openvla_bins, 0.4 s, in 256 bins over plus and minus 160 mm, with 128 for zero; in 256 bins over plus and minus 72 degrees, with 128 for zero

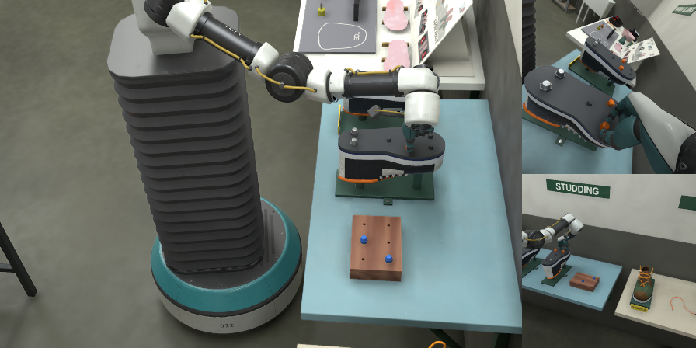R 369 -73 1675, 8 71 70, 19 -70 68, 3, tips 15 34 124, 16 61 125, 6 45 63, -10 43 56, -22 42 51. Base. Camera 1338, -8 -71 -70

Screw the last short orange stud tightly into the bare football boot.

128 129 127 128 137 136 1 129 133 125 129 123 126 128 128 128 128 128 128 128 128 128 128 128 128
